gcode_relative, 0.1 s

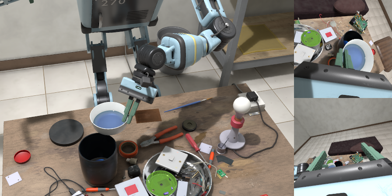R 454 -393 565, 95 14 -28, 14 -99 -2, 110. L 595 -108 205, 46 -47 -75, -53 -82 19, 5. Camera 1377 -283 1021, -71 22 -67, 26 96 3

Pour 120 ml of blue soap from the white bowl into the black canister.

T2 G91 G1 X-20.3 Y-3.6 Z-1.4 A-0.1 B-0.1 C-0.6 S0.1
